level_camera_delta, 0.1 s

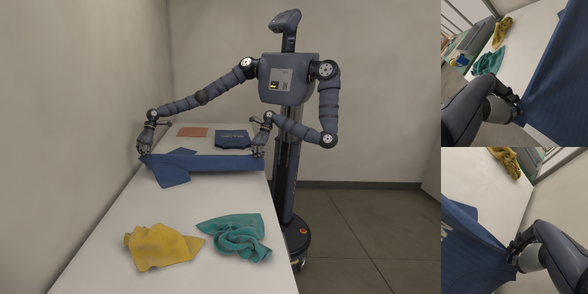R -402 545 1231, -20 98 0, -2 0 -100, 1, tips 15 36 125, 22 53 126, 5 50 127, -12 47 122, -27 49 109. L 192 543 1214, 0 100 0, 60 0 80, 0, tips 15 -37 125, 22 -52 126, 4 -52 126, -13 -47 122, -28 -49 110. Base. Camera 1487, 0 38 93, 100 0 0

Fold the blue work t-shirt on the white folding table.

R500492500500500500499t502525490i498487495m500490495r500500500l499500500 L500492500500500500500t507453471i496529485m502514492r500500500l500500500 B500500500
